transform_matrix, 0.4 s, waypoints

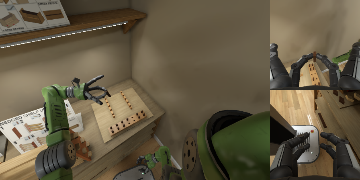R 183 -94 644, 0 71 -71, 100 0 0, 30, tips 18 -23 146, 18 23 146, -18 23 146, -18 -23 146. L 520 20 1239, -14 -98 -10, -99 14 0, 126, tips 18 102 130, 18 -101 130, -18 -10 146, -18 10 146. Base. Head -18 48. Camera 107 -24 1662, 64 -21 -74, -31 -95 0
right matrix: -0.001 1.000 -0.003 0.183 0.709 0.003 0.705 -0.094 0.705 -0.001 -0.709 0.644; gripper: 0.030; thumb: 0.018 -0.023 0.146; index: 0.018 0.023 0.146; middle: -0.018 0.023 0.146; ring: -0.018 -0.023 0.146
left matrix: -0.017 -0.990 -0.139 0.520 -0.102 0.140 -0.985 0.020 0.995 -0.003 -0.103 1.239; gripper: 0.126; thumb: 0.018 0.102 0.130; index: 0.018 -0.101 0.130; middle: -0.018 -0.010 0.146; ring: -0.018 0.010 0.146
base: 0.000 0.000 0.000
head: -0.315 0.836

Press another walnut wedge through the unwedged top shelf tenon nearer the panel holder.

right matrix: -0.001 1.000 -0.003 0.183 0.709 0.003 0.705 -0.095 0.705 -0.002 -0.709 0.643; thumb: 0.018 -0.024 0.146; index: 0.018 0.022 0.146; middle: -0.018 0.022 0.146; ring: -0.018 -0.024 0.146
left matrix: -0.017 -0.990 -0.139 0.521 -0.101 0.140 -0.985 0.018 0.995 -0.003 -0.102 1.239; middle: -0.018 0.003 0.140; ring: -0.018 -0.004 0.139
base: -0.002 0.007 0.004
